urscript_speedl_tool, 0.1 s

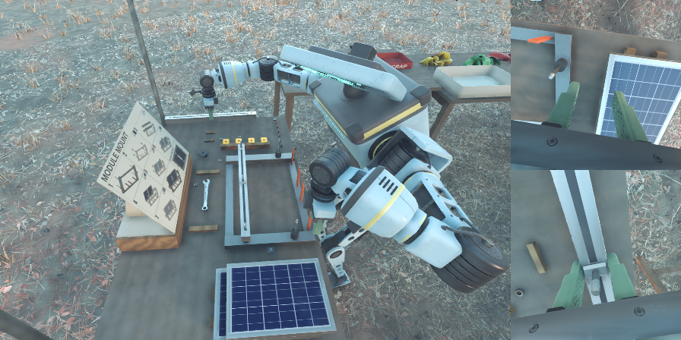R -241 789 1268, 0 100 1, -10 -1 99, 30. L 164 620 446, -1 100 0, -3 0 -100, 42. Base. Camera 1643, 0 69 73, 100 0 0

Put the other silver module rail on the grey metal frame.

speedl(in_tool([-0.035, -0.072, -0.211, 0.04, -0.01, -0.17]), a=5) # right
rq_move(255) # right
speedl(in_tool([0.000, 0.000, 0.000, 0.00, 0.00, 0.00]), a=5) # left
rq_move(157) # left
set_base([0.000, 0.000, 0.00])
